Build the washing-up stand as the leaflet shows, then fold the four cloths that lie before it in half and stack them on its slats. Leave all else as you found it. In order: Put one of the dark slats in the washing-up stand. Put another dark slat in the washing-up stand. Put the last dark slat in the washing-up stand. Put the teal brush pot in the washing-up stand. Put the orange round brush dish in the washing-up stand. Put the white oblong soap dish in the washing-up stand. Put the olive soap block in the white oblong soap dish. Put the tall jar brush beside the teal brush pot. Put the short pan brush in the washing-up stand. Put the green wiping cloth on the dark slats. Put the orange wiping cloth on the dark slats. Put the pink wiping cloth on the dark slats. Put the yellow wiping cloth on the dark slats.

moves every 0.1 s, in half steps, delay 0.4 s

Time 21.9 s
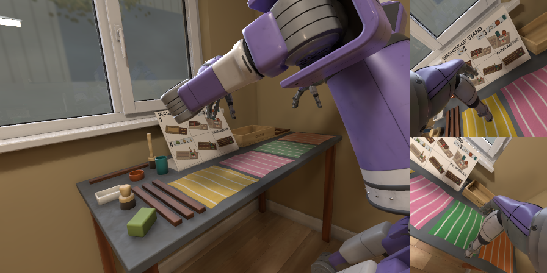C512 R623524494500600500433500574096t515488623i521606624m504606625r487607622e654415438 L519523456500600500567500425096t515512623i521394624m504394625r487393622e488503386

hold
E508499
E530496
E561492
E595487
E622483
E640481
E649480
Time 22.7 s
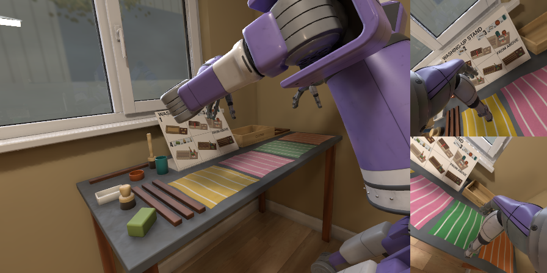C512 R623524494500600500433500574096t515488623i521606624m504606625r487607622e654415438 L519523456500600500567500425096t515512623i521394624m504394625r487393622e488503386

E644481
E629482
E604486
E570490
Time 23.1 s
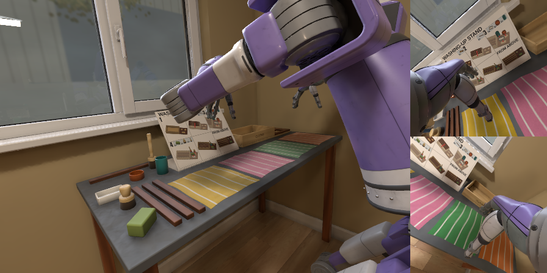C512 R623524494500600500433500574096t515488623i521606624m504606625r487607622e654415438 L519523457500600500567500425096t515512623i521394624m504394625r487393622e488503386

hold
hold
hold
hold
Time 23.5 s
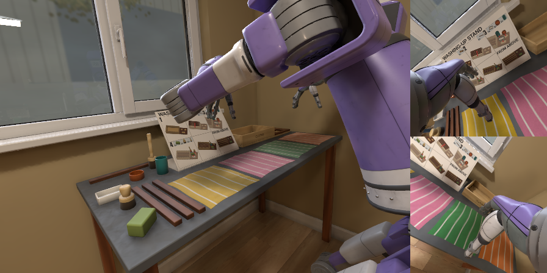C512 R623524494500600500433500574096t515488623i521606624m504606625r487607622e654415438 L519523456500600500567500425096t515512623i521394624m504394625r487393622e488503386

hold
hold
hold
hold
L493502498
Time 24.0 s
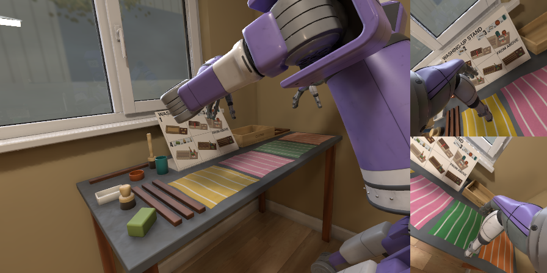C512 R623524494500600500433500574096t515488623i521606624m504606625r487607622e654415438 L519523456500600500567500425096t515512623i521394624m504394625r487393622e488503386

L484506494498502500500
L473510490496504499500
L463514484494504499500
L451518477491504498500e474498459
L442520471491506498500e467496448
L431522463491506498500e464496437
L426524456491506498500e466496428
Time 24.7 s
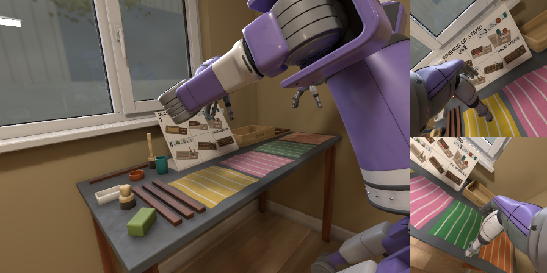C512 R623524494500600500433500574096t515488623i521606624m504606625r487607622e654415438 L516524455500600499566499424096t515512623i521394624m504394625r487393622e486504383

L419522447491508498500e466492418
L413522439491508498500e468488409
L411520431493508498500e472484402
L409516423493508498500e477480395
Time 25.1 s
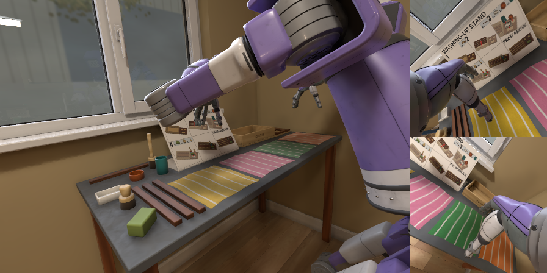C512 R623524494500600500433500574096t515488623i521606624m504606625r487607622e654415438 L504529449501600492562493422096t515512623i521394624m504394625r487393622e480503373

L411512412493508498500e483476389
L417508403495506497500e491468385
L428506396497506497500e500460383
L439504391497506495500e509454385
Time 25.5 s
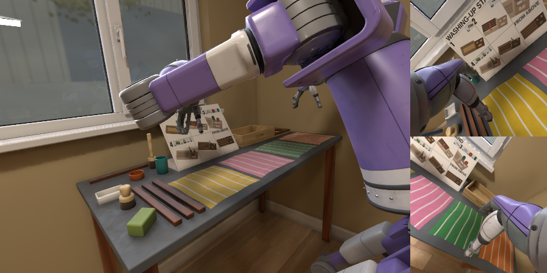C512 R623524494500600500433500574096t515488623i521606624m504606625r487607622e654415438 L485533436502599486557487419096t515512623i521394624m504394625r487393622e473501354

L451500390497504495500e519450391
L457494389499500494500e530448392
L463488388501498496500
L470484392503498497500
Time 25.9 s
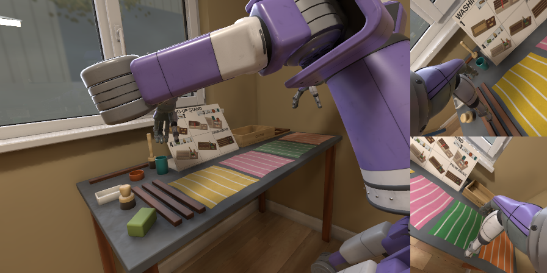C512 R623524494500600500433500574096t515488623i521606624m504606625r487607622e654415438 L467536415503598482553483417096t515512623i521394624m504394625r487393622e471494329

L475478395505496497500
L480474400506494499500
L483470405507494502500
L487468411507492504500e569450436
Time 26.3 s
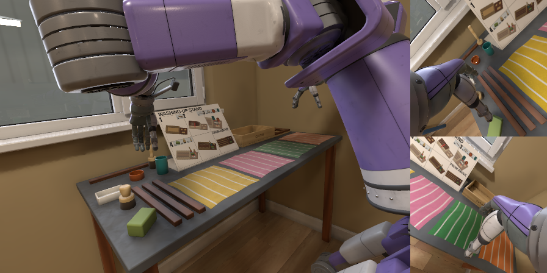C512 R623524494500600500433500574096t515488623i521606624m504606625r487607622e654415438 L458535391506598482551481416096t515512623i521394624m504394625r487393622e477483305

L491468422509492504500
L495468429509490504500
L496468433507490504500
L500472442507490504500e559464471
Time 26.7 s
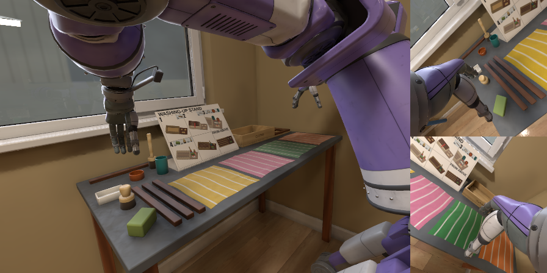C512 R623524494500600500433500574096t515488623i521606624m504606625r487607622e654415438 L453529369507599487554485417096t515512623i521394624m504394625r487393622e490470286

L502476450507490504500e556466476
L504478458505492505500e549472482
L504482466505492503500e540480486
L504486472504494501500e531486491
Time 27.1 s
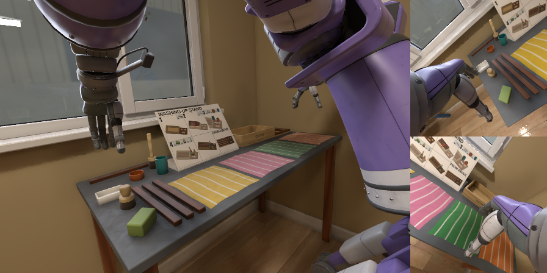C512 R623524494500600500433500574096t515488623i521606624m504606625r487607622e654415438 L451522354504600494560493420096t515512623i521394624m504394625r487393622e505462276

L502490483502496501500e521490495
L500496490
L501498496500498500500
hold
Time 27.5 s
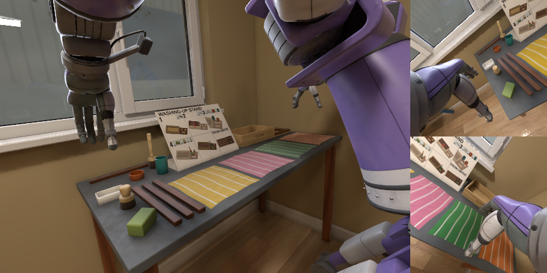C512 R623524494500600500433500574096t515488623i521606624m504606625r487607622e654415438 L452517344501600499565498424096t515512623i521394624m504394625r487393622e515455272

L500500502
hold
E499500
E484496
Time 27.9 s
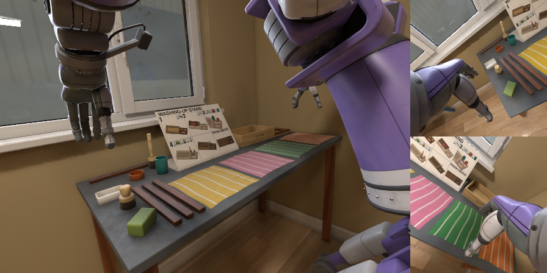C512 R623524494500600500433500574096t515488623i521606624m504606625r487607622e653415438 L452516342500600500567500425096t515512623i521394624m504394625r487393622e519454271

E457490
E422482
E391474
E369469
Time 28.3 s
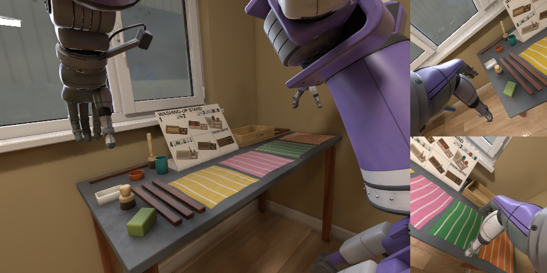C512 R623524494500600500433500574096t515488623i521606624m504606625r487607622e653415438 L452516342500600500567500426096t515512623i521394624m504394625r487393622e518454271

E360466
E364468
E380471
E409478
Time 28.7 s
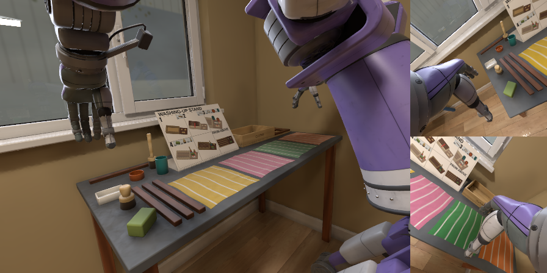C512 R623524494500600500433500574096t515488623i521606624m504606625r487607622e653415438 L452516342500600500567500426096t515512623i521394624m504394625r487393622e518454271

E445487
hold
hold
hold
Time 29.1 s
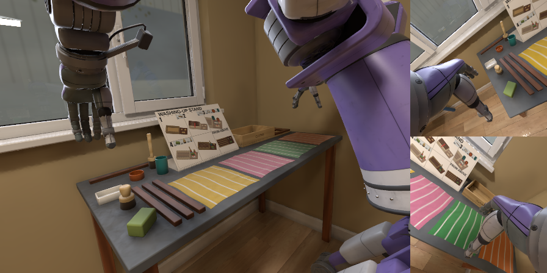C512 R623524494500600500433500574096t515488623i521606624m504606625r487607622e653415438 L452516342500600500567500426096t515512623i521394624m504394625r487393622e518454271

hold
hold
hold
E502502
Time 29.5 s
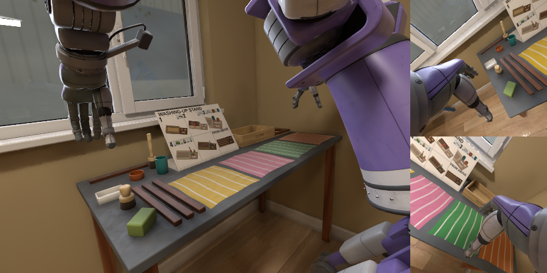C512 R623524494500600500433500574096t515488623i521606624m504606625r487607622e653415438 L452516342500600500567500426096t515512623i521394624m504394625r487393622e518454271

E519519
E547547
E576576
E590590
E582582
E554554
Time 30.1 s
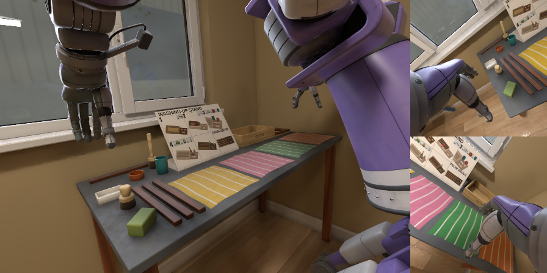C512 R623524494500600500433500574096t515488623i521606624m504606625r487607622e653415438 L452516342500600500567500426096t515512623i521394624m504394625r487393622e518454271

hold
hold
hold
hold
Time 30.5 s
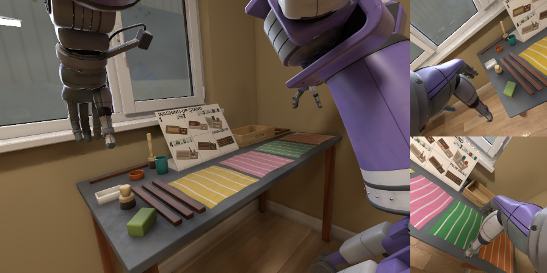C512 R623524494500600500433500574096t515488623i521606624m504606625r487607622e653415438 L452516342500600500567500426096t515512623i521394624m504394625r487393622e518454271

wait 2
E502500
E519500
E549500
E581500
E603500
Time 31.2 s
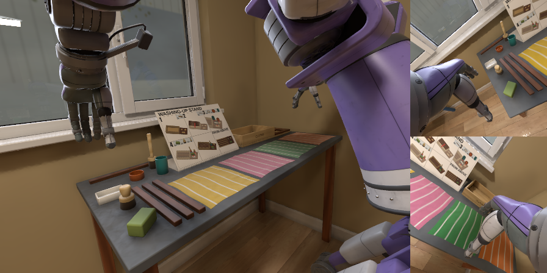C512 R623524494500600500433500574096t515488623i521606624m504606625r487607622e653415438 L452516342500600500567500426096t515512623i521394624m504394625r487393622e518454271

E606500
E590500
E558500
hold
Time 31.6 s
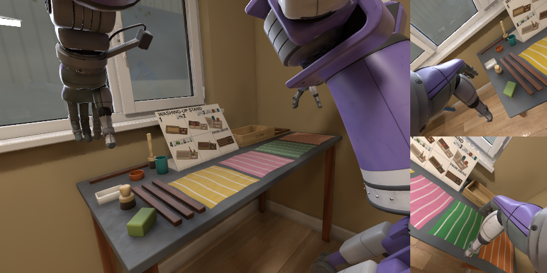C512 R623524494500600500433500574096t515488623i521606624m504606625r487607622e653415438 L452516342500600500567500426096t515512623i521394624m504394625r487393622e518454271

hold
hold
hold
hold
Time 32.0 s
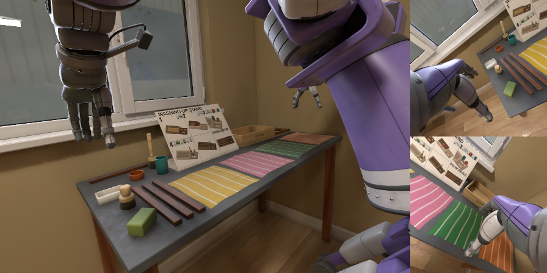C512 R623524494500600500433500574096t515488623i521606624m504606625r487607622e653415438 L452516342500600500567500426096t515512623i521394624m504394625r487393622e518454271

hold
L500502502500502500500t500498501i500502501m500503500r500503500
L499504506500506500500t500492501i500508501m500508500r500508500
L501508512500512500500t500489501i500511501m500512500r500512500
L500514516500516500500t500488500i500513500m500512500r500512500
L501518522500522500500t500488500i500511500m500512500r500512500
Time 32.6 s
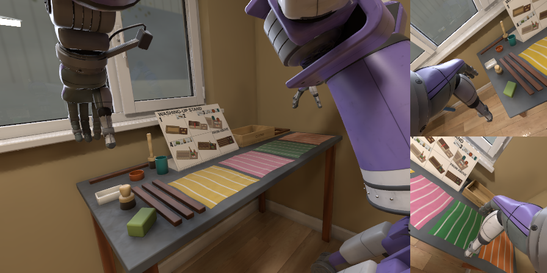C512 R623524494500600500433500574096t515488623i521606624m504606625r487607622e653415438 L452516342500600500567500426096t515512623i521394624m504394625r487393622e518454271

L501520529500526500500t500487500i500511500m500512500r500512500
L502522533500528500500t500486500i500512500m500512500r500512500
L501522531500528500500t500488500i500511500m500512500r500512500
L501522531500530500500t500490500i500512500m500512500r500512500
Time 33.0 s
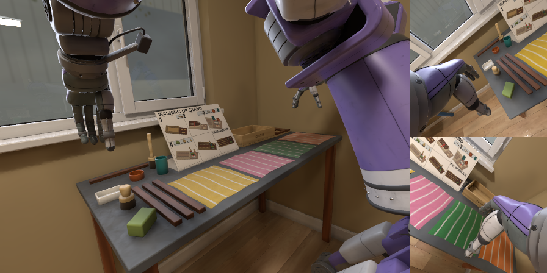C512 R623524494500600500433500574096t515488623i521606624m504606625r487607622e653415438 L452518344500600500561500420080t515501624i521407626m504406625r488405622e516456272

L501522531500530500500t500499500i500502500m500501500r500506500
L502524533502528500500t501487498i500508499m500503499r500504500
L502524533502528500500t500498500i500503500m500503500r500502500
L501522531500528500500t500498500
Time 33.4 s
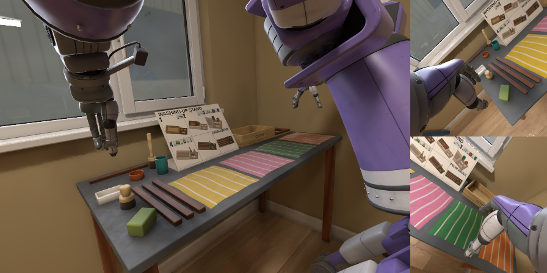C512 R623524494500600500433500574096t515488623i521606624m504606625r487607622e653415438 L453522351500600500543500410048t515485624i521422626m504421625r488421622e509460274

L501522531500530500500t500491499i500506499m500504500
L504522532500530500500t499500500i500499500m500501500
L502522533500530500500i500498500
L501522531500528500500
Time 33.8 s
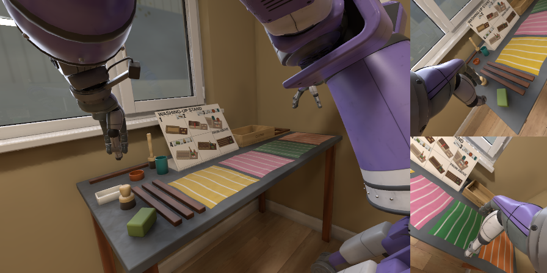C512 R623524494500600500433500574096t515488623i521606624m504606625r487607622e653415438 L453527358500600500522500403031t516475624i521430625m504427625r488428622e502465277

L502522533500528500500
L502522533500528500500
L501522531500530500500
L501524531500530500500
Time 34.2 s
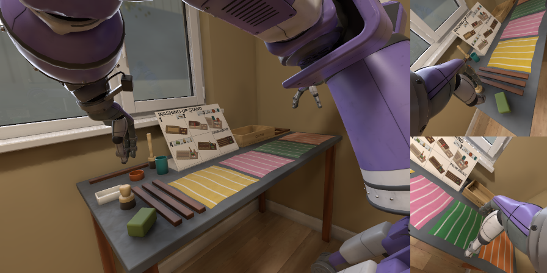C512 R623524494500600500433500574096t515488623i521606624m504606625r487607622e653415438 L453532365500600500500500400029t515474624i521431625m504430625r488429622e494470283

L501522531500528500500
L502522533500528500500
L501522531500528502500
L502524533500528500500
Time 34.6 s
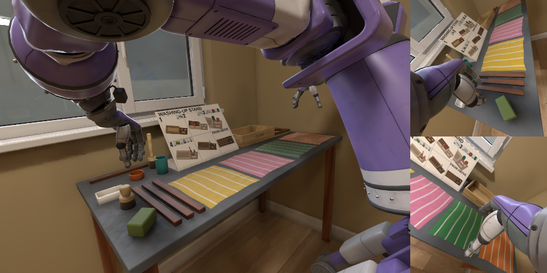C512 R623524494500600500433500574096t515488623i521606624m504606625r487607622e653415438 L454537371501600500478500402032t515476624i521429625m504430625r488429622e487475290

L502522533500528500500
L502522533500530500500
L501524531500530500500
L503526528500528500500
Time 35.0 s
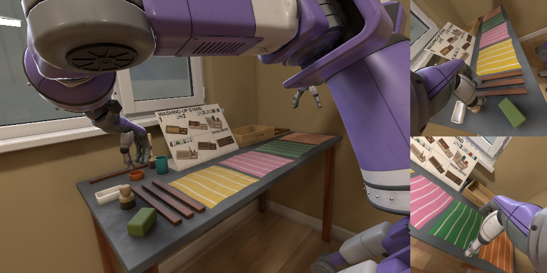C512 R623524494500600500433500574096t515488623i521606624m504606625r487607622e653415438 L454542378500600500458500409032t515476624i521429625m504430625r488429622e481480298

L503530528500526500500e484516545
L501538522499520502500e487514540
L500548518499516502500e490518535
L500560510500510500500
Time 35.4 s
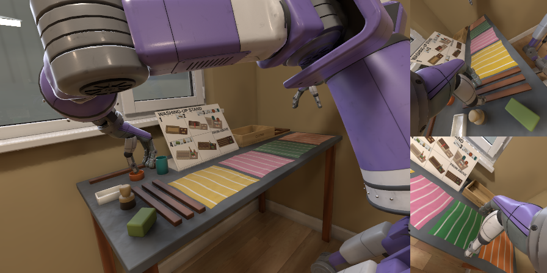C512 R623524494500600500433500574096t515488623i521606624m504606625r487607622e653415438 L455547385501600500439501421032t515476624i521429625m504430625r488429622e476485308

L499564506
L500564502500502500500
L500550500
L500536500
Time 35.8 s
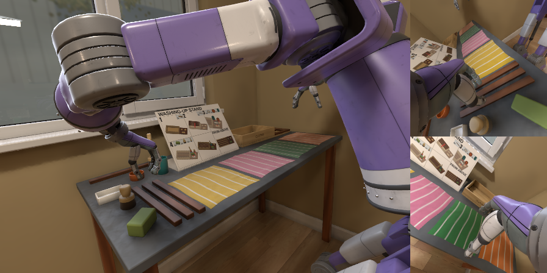C512 R623524494500600500433500574096t515488623i521606624m504606625r487607622e654415438 L455555390500600500427500432032t515476624i521429625m504430625r488429622e473489317

L500520500
L500510500
hold
hold
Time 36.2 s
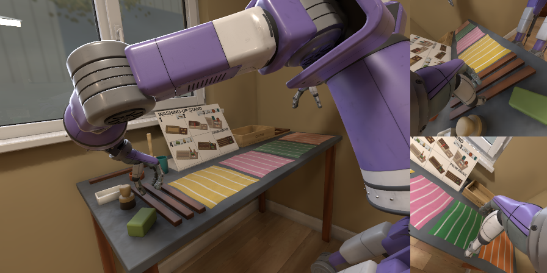C512 R623524494500600500433500574096t515488623i521606624m504606625r487607622e653415438 L455568391501600500425500434032t515476624i521429625m504430625r488429622e472495321

hold
hold
L500502500
L498506500
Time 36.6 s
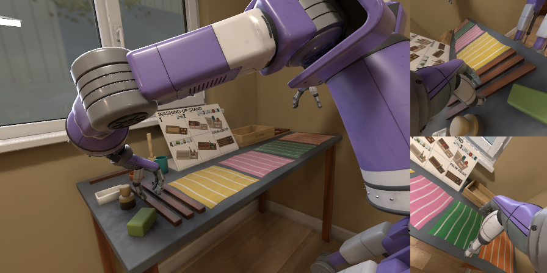C512 R623524494500600500433500574096t515488623i521606624m504606625r487607622e653415438 L455571391500600500425500434032t515476624i521429625m504430625r488429622e473496322

L498510499
L498512499500498502500
L498516499
L498516499
L500516500
L500514502
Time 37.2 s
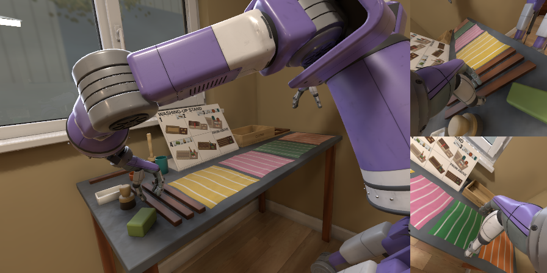C512 R623524494500600500433500574096t515488623i521606624m504606625r487607622e653415438 L455573391500600500425500434032t515476624i521429625m504430625r488429622e473497323

L500512500
L500510500
Lm500498501
L500508500m500497501
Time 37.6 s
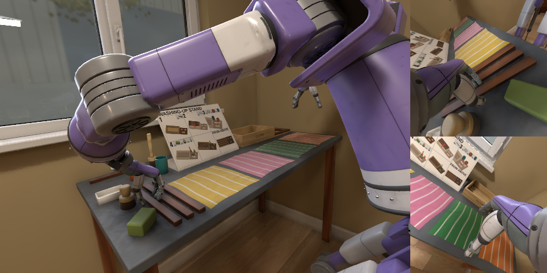C512 R623524494500600500433500574096t515488623i521606624m504606625r487607622e653415438 L454576391500600500426500433031t515476624i521429625m504431625r488429622e473498323

Lm500496502
Lm499495502
hold
Lt500498500i500502500m499496501r500503500
Lt500496500i500504500m500497501r500505500
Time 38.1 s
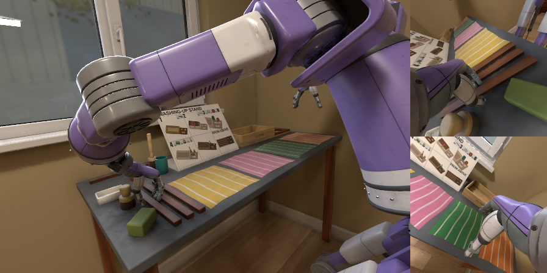C512 R623524494500600500433500574096t515488623i521606624m504606625r487607622e653415438 L454577391500600501426500433030t515476624i521430625m504432624r488429622e473499324

Li500504500r500505500
Lt500496500i500504500r500505500
Lt500497500i500504500r500505500
Lt500497500i500505500r500505500
Li500501499m500498501r500501500
Lt501489497i500505498m500500501r500502499
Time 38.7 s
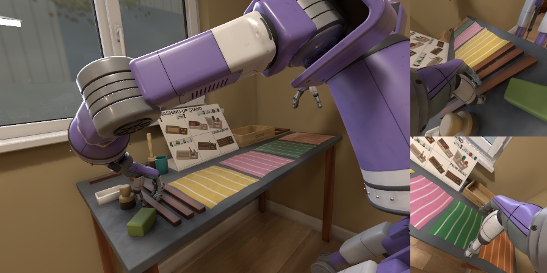C512 R623524494500600500433500574096t515488623i521606624m504606625r487607622e653415438 L454577391500600501426501433026t515473624i521433625m504433624r488434622e473499324

Lt502481494i500509497m500502500
Lt502480493i499510497m500503500r500504499
Lt502480494i499512497m500503500
hold
hold
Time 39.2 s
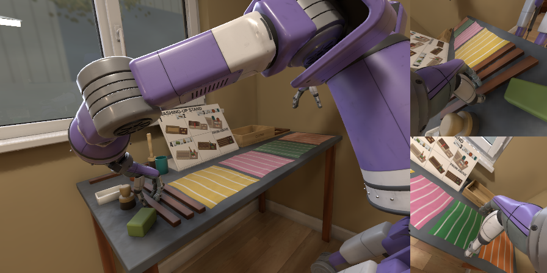C512 R623524494500600500433500574096t515488623i521606624m504606625r487607622e653415438 L454577391500600501426500433022t515471624i521436625m504433624r487436622e473499324

Lm500502499
hold
Lt502485495i500508497
Lt500495499i500503499m500501500r500501500
Lt500501500i500499500m500499500r500499500
Lt500501500i500499500m500498500r500498500
Lt500501500i500498500r500498500
hold
Lm500498501
Lm500497501
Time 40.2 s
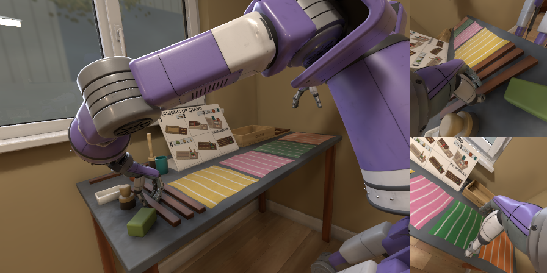C512 R623524494500600500433500574096t515488623i521606624m504606625r487607622e653415438 L454577391500600500426500433022t515472624i521435625m504435624r487435622e473499324

hold
Lm500496502
L502506500
Lm500496502
L502508500
Lm500495502
hold
Lm500494502
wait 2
L502504500m500493502
L502500500
Lm500493503
L502500501m500495502
hold
